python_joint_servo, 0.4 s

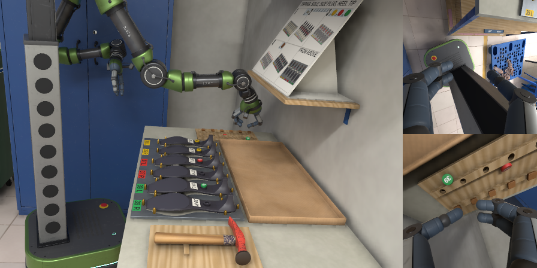R joints 19 26 71 7 -61 -154, 670 -356 858, 10 40 -91, -78 60 18, 20, tips 0 -19 130, 12 18 131, -12 18 131. L joints -15 -35 138 65 -99 90, 197 26 932, -3 -42 -91, -43 -81 39, 58, tips 0 39 146, 12 -37 147, -12 -37 147. Torso joints 654. Base. Camera -158 -1576 1321, 43 84 -33, 90 -42 9
right.servo_j([0.340, 0.452, 1.230, 0.131, -1.072, -2.682])
right.gripper.move(0.020)
right.move_thumb(0.000, -0.019, 0.130)
right.move_index(0.012, 0.018, 0.131)
right.move_middle(-0.012, 0.018, 0.131)
left.servo_j([-0.271, -0.612, 2.408, 1.135, -1.727, 1.567])
left.gripper.move(0.058)
left.move_thumb(0.000, 0.039, 0.146)
left.move_index(0.012, -0.037, 0.147)
left.move_middle(-0.012, -0.037, 0.147)
torso.move(0.654)
base.move(0.000, 0.000, 0.000)

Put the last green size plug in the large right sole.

right.servo_j([0.402, 0.495, 1.095, 0.169, -0.980, -2.760])
right.move_middle(-0.012, 0.019, 0.130)
left.servo_j([-0.269, -0.611, 2.407, 1.135, -1.728, 1.567])
left.move_index(0.012, -0.038, 0.147)
